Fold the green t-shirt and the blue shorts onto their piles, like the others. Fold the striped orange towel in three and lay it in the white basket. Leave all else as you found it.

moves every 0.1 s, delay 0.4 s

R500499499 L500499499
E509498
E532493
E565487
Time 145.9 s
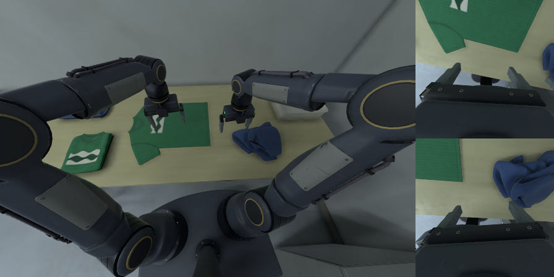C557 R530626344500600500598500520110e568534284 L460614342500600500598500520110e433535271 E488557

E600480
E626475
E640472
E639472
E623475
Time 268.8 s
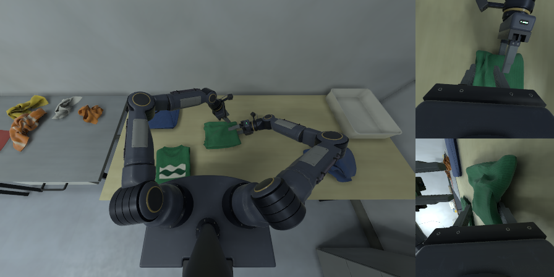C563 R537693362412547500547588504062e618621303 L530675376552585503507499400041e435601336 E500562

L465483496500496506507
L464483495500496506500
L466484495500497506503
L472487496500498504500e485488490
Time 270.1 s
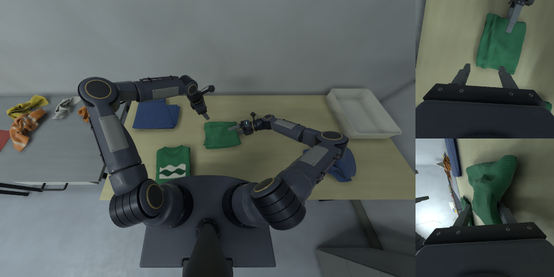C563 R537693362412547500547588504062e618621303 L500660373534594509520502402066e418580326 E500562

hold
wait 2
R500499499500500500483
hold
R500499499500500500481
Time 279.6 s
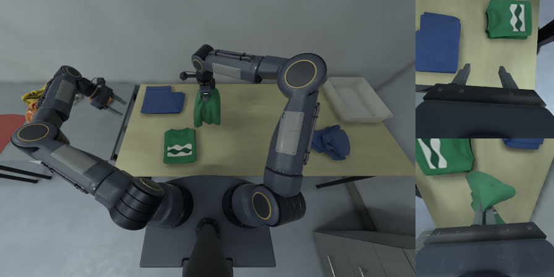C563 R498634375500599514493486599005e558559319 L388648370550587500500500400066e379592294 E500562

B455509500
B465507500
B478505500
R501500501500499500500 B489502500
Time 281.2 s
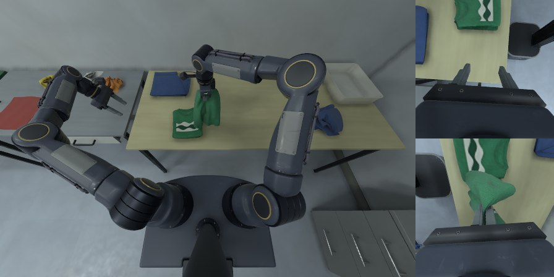C563 R497634376500599514492486599005e557559320 L388648371550587500500500400066e379592294 E500562

R472503519506499501500
R472504519507500502500
R473505519508500502500
R474506519511500502500
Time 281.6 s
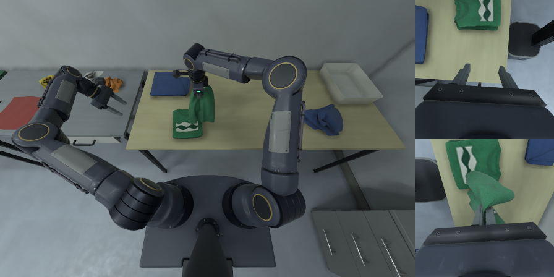C563 R487635383500598519492481598005e548564323 L388648370550587500500500400066e379592294 E500562

R475509519514500501500
R478511517516500501500
R481513515516500502500
R487512510513500502500
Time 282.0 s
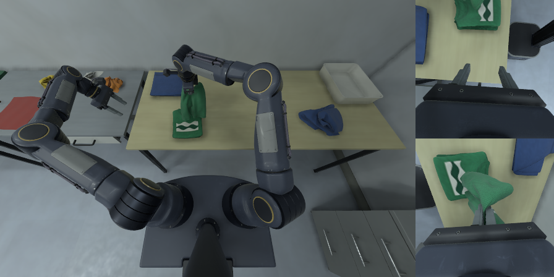C563 R475637392498595530493470595005e537569325 L388648370550587500500500400066e379592294 E500562

R493509506510500501500
R497504502
hold
hold
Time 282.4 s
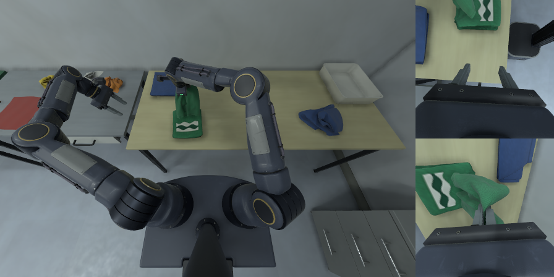C563 R467643398496587549494451587004e531571325 L388648370550587500500500400066e379592294 E500562

hold
E506495
E524480
E544464
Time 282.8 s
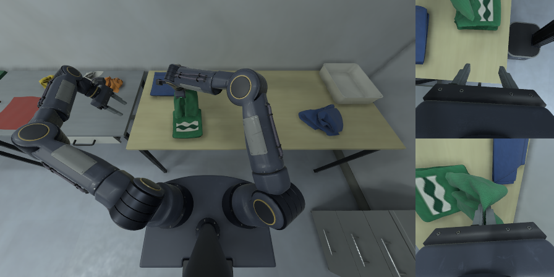C563 R466644399496585553493447585004e529571324 L388648370550587500500500400066e379592294 E500562

E551457
E539468
hold
hold
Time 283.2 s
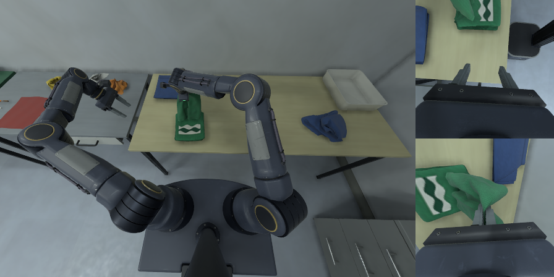C559 R478645400500585553500447585004e536572321 L399649377550587496492500400066e384593302 E504558

hold
hold
hold
hold
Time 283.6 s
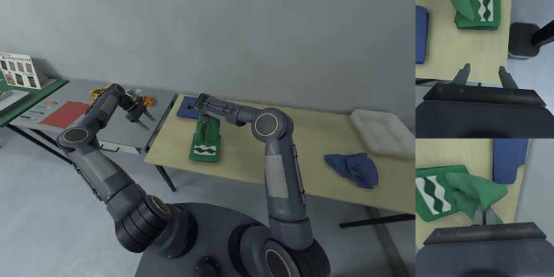C553 R501647400507585552511447584004e548574314 L419651388549587490479500402066e395596315 E512552

R501494503502500500500
R502488507504500500500
R503482513506500499500e499503502
R503481518507500499500e498505502
R504485524508500499500
R504490527509500499500
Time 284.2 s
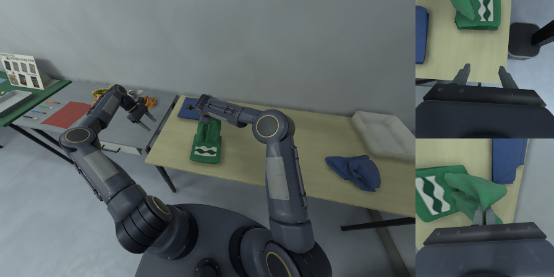C553 R502645402507584554511446583004e548574313 L420651388549587490479500402066e395596316 E512552

R505496528508500499500
R505501527508500499500
R505505527507500499500
R504507526507499499500
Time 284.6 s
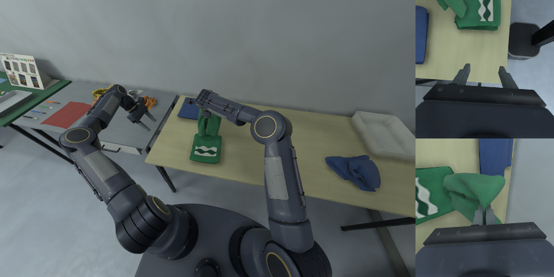C553 R503639412509578562511437577004e546576315 L420651388549587490479500402066e395596316 E512552

R503507520505500500500
R503506514504500500500
R502502506
R502500501
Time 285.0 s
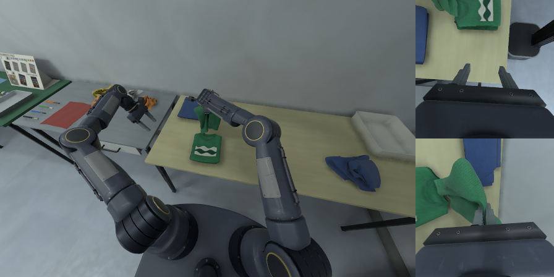C553 R505642423509572569509430571004e542585318 L420651388549587490479500402066e395596316 E512552

R501498499
hold
hold
hold
